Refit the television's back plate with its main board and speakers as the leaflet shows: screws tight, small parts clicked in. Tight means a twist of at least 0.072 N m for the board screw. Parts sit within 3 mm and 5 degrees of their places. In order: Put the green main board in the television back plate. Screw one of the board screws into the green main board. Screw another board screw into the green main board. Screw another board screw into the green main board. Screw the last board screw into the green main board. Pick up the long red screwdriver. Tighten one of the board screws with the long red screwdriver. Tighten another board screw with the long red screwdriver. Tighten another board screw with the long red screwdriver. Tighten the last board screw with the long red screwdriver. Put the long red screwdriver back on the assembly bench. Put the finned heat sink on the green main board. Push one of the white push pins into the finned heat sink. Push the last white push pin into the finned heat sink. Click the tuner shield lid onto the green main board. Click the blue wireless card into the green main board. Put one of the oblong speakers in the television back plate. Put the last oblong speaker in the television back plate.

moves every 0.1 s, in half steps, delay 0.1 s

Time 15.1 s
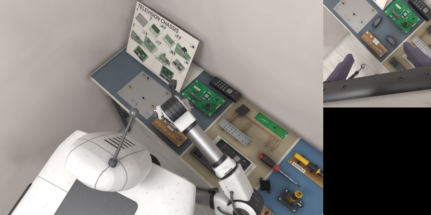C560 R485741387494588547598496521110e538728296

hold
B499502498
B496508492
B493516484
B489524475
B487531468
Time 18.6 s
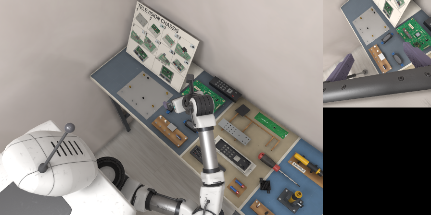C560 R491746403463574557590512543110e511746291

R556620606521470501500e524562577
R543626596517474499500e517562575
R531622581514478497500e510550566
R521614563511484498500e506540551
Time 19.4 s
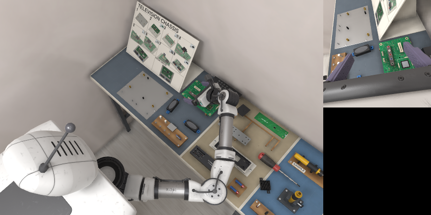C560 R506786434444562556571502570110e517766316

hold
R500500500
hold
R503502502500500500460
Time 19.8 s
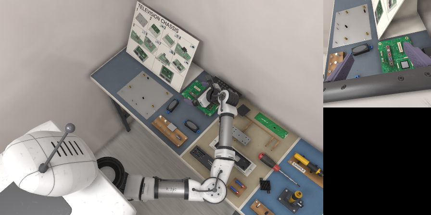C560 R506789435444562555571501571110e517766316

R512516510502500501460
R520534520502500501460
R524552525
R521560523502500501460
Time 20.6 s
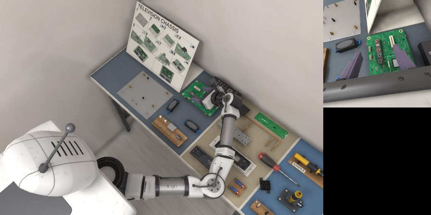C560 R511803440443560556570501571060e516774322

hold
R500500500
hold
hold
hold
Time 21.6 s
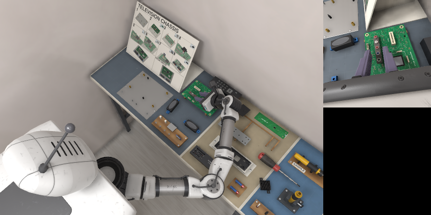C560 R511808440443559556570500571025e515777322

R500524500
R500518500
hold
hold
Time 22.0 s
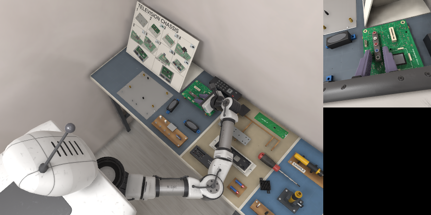C560 R510812440443559556570500571025e515779322

R500500500500500500475
hold
hold
hold
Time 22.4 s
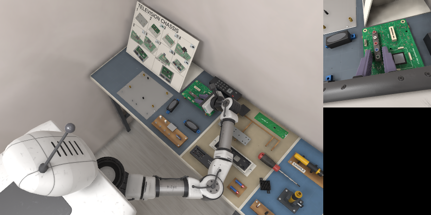C560 R511812440443559556570500571023e515779322

hold
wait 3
R499480494
R495458485
R486436463
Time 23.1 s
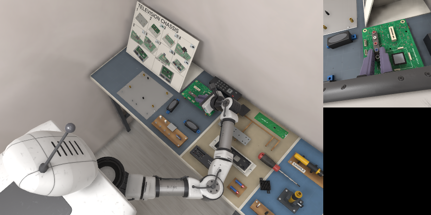C560 R510810439443559556570501571013e515779322

R473432442500500500500
R462444429
R453464428
R444484439
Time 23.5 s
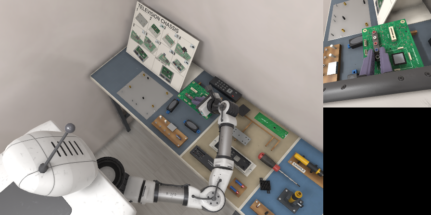C560 R505798428443560557571500571013e515774311

R437494458
R421500486
R408500510e501488498
R399500535
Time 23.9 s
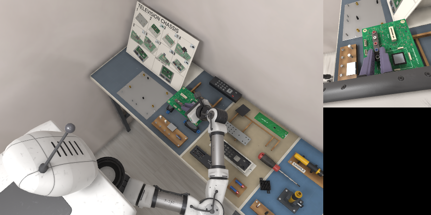C560 R493797421443560557571501571013e513774300

R397498553
R399500566
R406498570
R409500572
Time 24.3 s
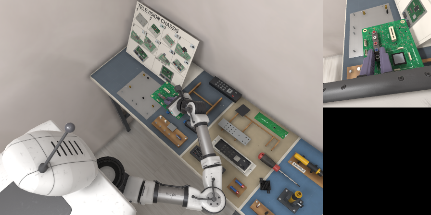C560 R471797432443560556570501571013e515770308

R412500572
R411506574
R412510572
R419520567
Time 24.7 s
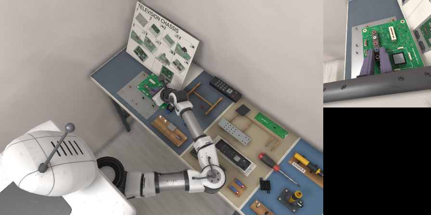C560 R453798446443560556570501571013e517765326

R433528557
R458538537
R479540518
R497528505
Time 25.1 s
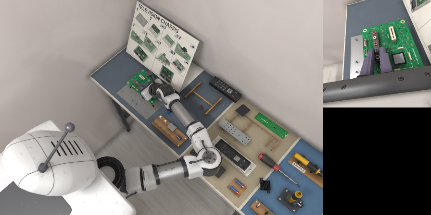C560 R441804456443560556570501571013e515764342

hold
R502500501
hold
hold
hold
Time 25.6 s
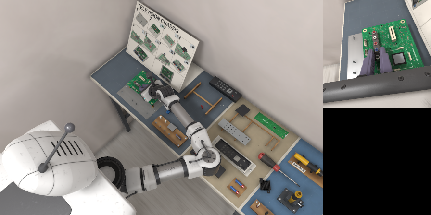C560 R441806456443560556571501571013e515765343

R500514500
R502528501
R502534501
R500528500
hold
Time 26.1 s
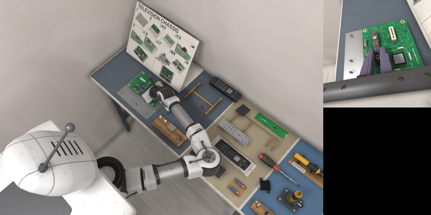C560 R441811457443560556571501571013e514768343

hold
R500502500
hold
hold
R500502500500500500510
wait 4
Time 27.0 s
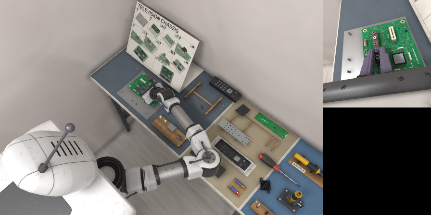C560 R441812457443560556571501571013e514769343

hold
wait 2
R500480500
R500460496500498496492
R507450481502490485500
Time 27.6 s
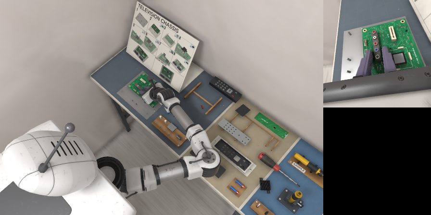C560 R441812457443560556571501571023e514768343

R515456462504480472500
R523466441505468456500
R527476427505458444500
R527486425503448440500
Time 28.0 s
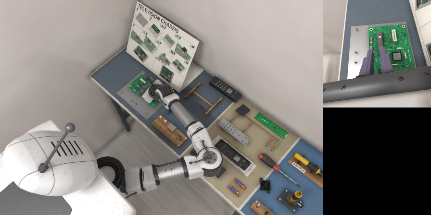C560 R444803450448568551560487579015e516758340

R525494431500444441500
R523496438497440441500
R521498440495436445500
R520500442492434450500
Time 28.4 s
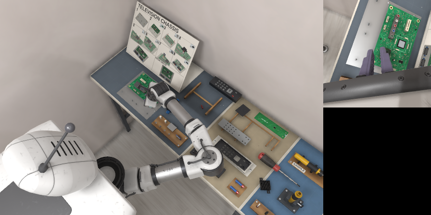C560 R449801436464586535518469593015e515744337

R523504438488434452500
R525508435483432456500
R528510430481432459500
R526520429480438468500
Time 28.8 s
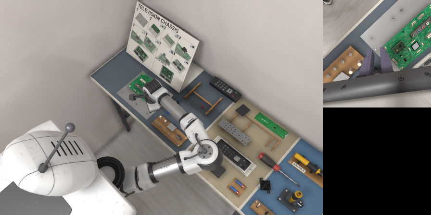C560 R453801423483597516465479591015e513735339

R525528435483448475500
R517534454486466484500
R510534473492480490500
R503524488
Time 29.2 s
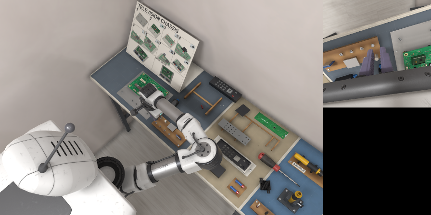C560 R458805412496600502434496575015e512731339

R500510496498498499500
hold
hold
R501514503
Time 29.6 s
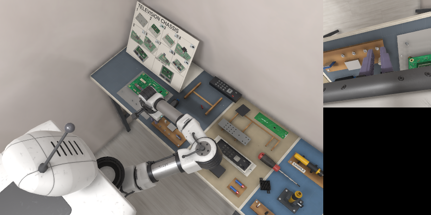C560 R459809409499600499430500571015e512732339

R502526501
R502528501
R500522500
R500512500
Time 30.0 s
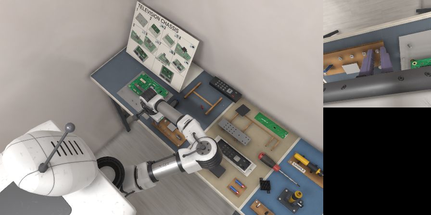C560 R459814409499600499430500571015e513734340

hold
hold
R500500500498500499485
hold
R500500500500500500500
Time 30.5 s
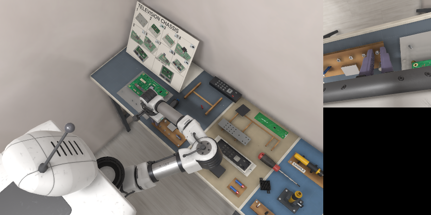C560 R459815409499600499430501571015e513735341

R500500500
hold
hold
hold
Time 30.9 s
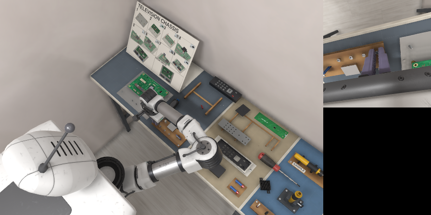C560 R459815409499600499430501571008e513735341

hold
R501476506500498500500
R503454514500494500500
R510440533500486500500
R517446548500478500500
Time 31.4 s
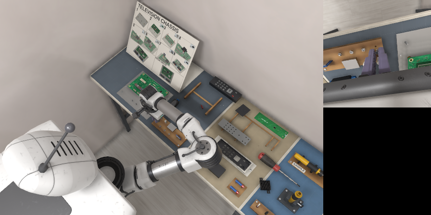C560 R459809411499600499428501569008e512733341

R523458569500468500500
R524472582500458500500
R529486592500448500500
R532496599500440500500
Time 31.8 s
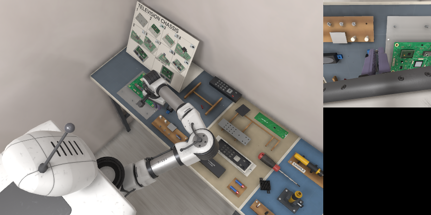C560 R464801425499600498413500550008e510732348

R533508601500440500500
R531518600501446498500
R527528584503458499500
R520536562503472499500
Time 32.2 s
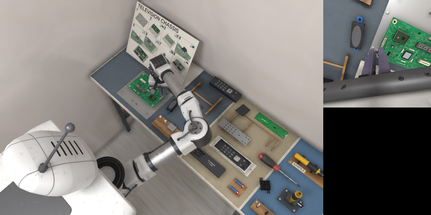C560 R469803443499600498401499517008e506738362

R511540538503484499500
R506540520501490498500
R505526508
hold
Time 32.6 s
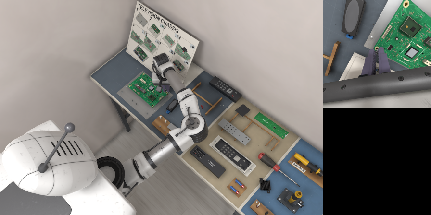C560 R473811452500600498400500502008e504744369

hold
hold
R498504499500496500500
R498508499500490500500
R498514499
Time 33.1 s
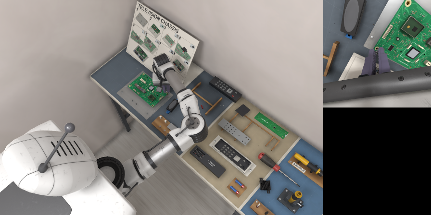C560 R473811452500600499400500501008e504745369

R500514500
R500510500
hold
hold
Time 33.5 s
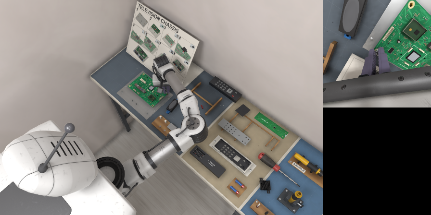C560 R472813452500600499400500497008e504746369

R500494500
R500486500
R502488501
R502498501
hold
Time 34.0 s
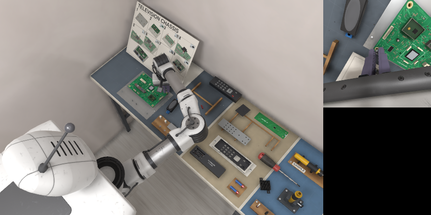C560 R472812452500600499400500497008e504745369

hold
hold
R500502500
R501506498
R501510498
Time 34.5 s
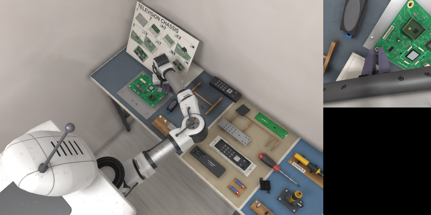C560 R472812452500600499400500497008e504745369

R500510500
hold
R500502500
hold
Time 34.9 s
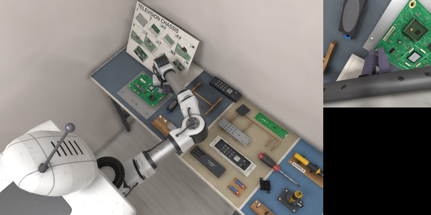C560 R473814452500600499400500497008e504746369

hold
R500504500
R500506500502508501500
R500506500500546500500
R500504500500592500500
R500504500500618500500
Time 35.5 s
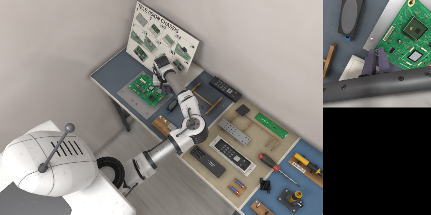C560 R473814452500600499400500508008e504746369

R499504502500626500500
R499504502500626500500
R499504502502626501500
R499504502502626501500
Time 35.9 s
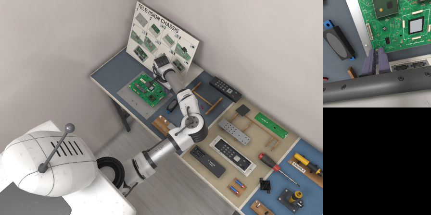C560 R473814452500600498439501579008e503743369

R499504502502626501500e494478501
R499504502500626500500
R499504502500626500500
R499504502500628500500
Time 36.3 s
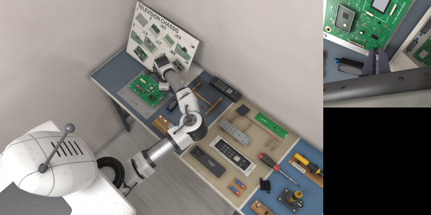C560 R473814452500600499519501598008e502739369

R499504502500628500500
R499504502502626501500
R499504502502626501500
R499504502500626500500
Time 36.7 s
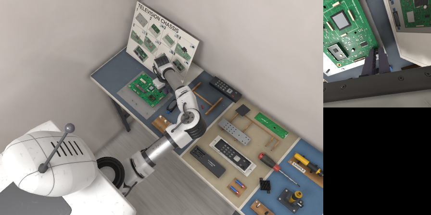C560 R473814452499600498587501549008e501736370

R499502502500626500500
R499502502500626500500
R499502502500626500500
R499502502500626500500e496492502
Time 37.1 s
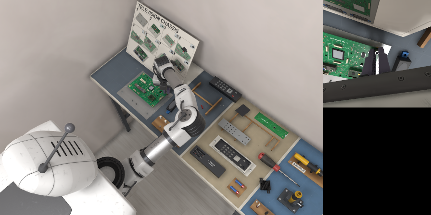C560 R473814452499600499597500476008e500731370

R499502502500626500500
R499502502500626500500e500500500
R499502502500624500500e502506501
R499502502500624500500
